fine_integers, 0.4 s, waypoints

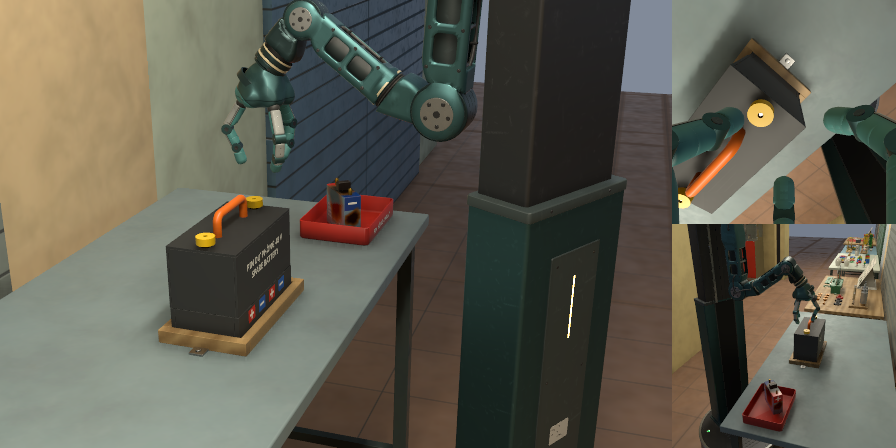R 344 159 1027, 0 0 -100, -74 -68 0, 70, tips 0 -43 152, 37 21 152, -37 22 152. Base. Camera -842 1039 1450, 71 -62 -35, -66 -75 0
34439,15859,102719,-28730,12631,-8,6954,0,-4309,15220,3709,2142,15217,-3749,2164,15242,0,0,0

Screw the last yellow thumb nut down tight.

33866,12241,102637,-28734,12635,-63,7050,0,-4322,15218,3811,2261,15167,-3781,2190,15248,-15,0,3
